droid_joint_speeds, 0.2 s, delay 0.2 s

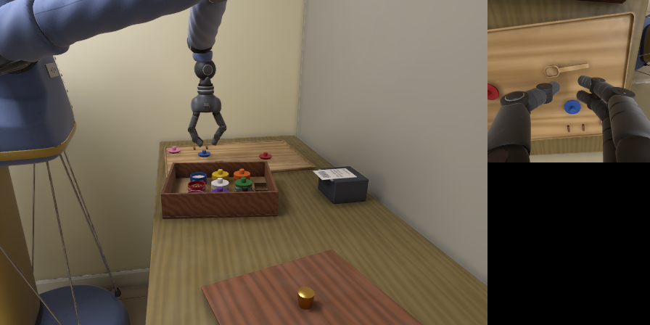R joints 109 21 -113 117 -69 9 17, 640 -17 103, 0 -1 -100, -97 24 0, 30, tips 0 -27 176, 15 26 178, -15 26 178. Torso joints 670. Base. Camera 386 -1275 475, 29 90 -34, 95 -30 1

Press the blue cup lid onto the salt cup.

[-0.11, -0.32, 0.07, -0.26, -0.02, 0.00, 0.08, 0.80, 0.000, 0.000, 0.000, 0.000, 0.000, 0.000, 0.000, 0.000, 0.000, -0.001, 0.000, 0.000, 0.00]
